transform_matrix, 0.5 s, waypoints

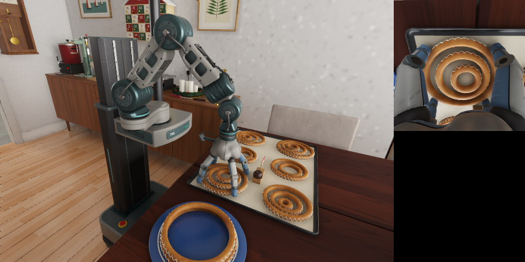R 463 -81 21, 0 0 -100, 67 74 0, 160, tips 0 -92 157, 96 0 156, 0 98 155, -95 0 156. Base. Camera 684 -660 478, -46 78 -41, 85 52 4
matrix: -0.745 0.667 0.003 0.463 0.667 0.745 -0.002 -0.081 -0.004 0.000 -1.000 0.021; gripper: 0.160; thumb: 0.000 -0.092 0.157; index: 0.096 0.000 0.156; middle: 0.000 0.098 0.155; ring: -0.095 0.000 0.156
base: 0.000 0.000 0.000

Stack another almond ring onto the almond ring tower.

matrix: -0.745 0.667 0.002 0.465 0.667 0.745 -0.002 -0.090 -0.003 0.000 -1.000 0.051; gripper: 0.155; thumb: 0.000 -0.084 0.160; index: 0.087 0.000 0.159; middle: 0.000 0.089 0.159; ring: -0.087 0.000 0.160
